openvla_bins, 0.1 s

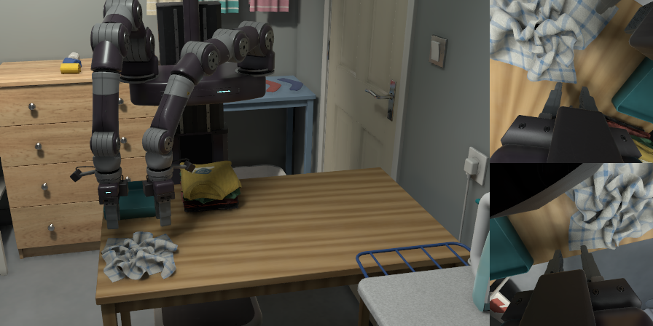R -356 156 1545, 0 92 39, 10 39 -92, 36. L -223 150 1558, 1 92 39, -39 -35 85, 36. Base. Camera 792, -1 -92 -38

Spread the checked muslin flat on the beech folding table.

127 136 131 128 128 128 98 127 135 130 128 128 128 98 128 128 128
